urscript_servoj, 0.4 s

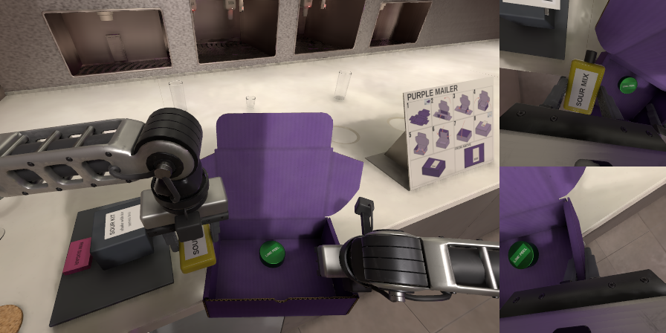R joints 58 55 -88 135 -149 82 -96, 373 -174 69, 49 0 -87, 0 -100 0, 9. L joints 82 32 -82 122 -101 99 -76, 361 89 170, 12 5 -99, 27 -96 -1, 56. Torso joints 475. Base. Head -1 38. Camera 126 -1 510, 79 -1 -62, -2 -100 0
servoj([1.0147, 0.9624, -1.5321, 2.3625, -2.5988, 1.4328, -1.6760]) # right
rq_move(234) # right
servoj([1.4256, 0.5647, -1.4252, 2.1277, -1.7635, 1.7349, -1.3327]) # left
rq_move(125) # left
set_torso([0.475])
set_base([0.000, 0.000, 0.0000])
set_head([-0.0160, 0.6666])

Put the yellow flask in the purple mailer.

servoj([1.0144, 0.9639, -1.5309, 2.3642, -2.5993, 1.4293, -1.6744]) # right
rq_move(255) # right
servoj([1.4030, 0.3489, -1.4793, 1.9818, -1.8180, 1.6703, -1.5129]) # left
rq_move(148) # left
set_base([0.000, 0.000, -0.0003])
